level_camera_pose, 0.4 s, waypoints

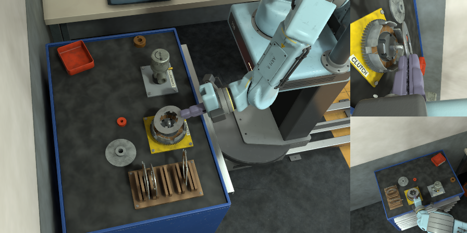R 88 851 526, -92 32 -22, -31 -95 -8, 1. Camera 935, 6 85 52, 100 -7 0
R522713382408532478469405492001

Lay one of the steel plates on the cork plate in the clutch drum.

R522714382408531478469405492000
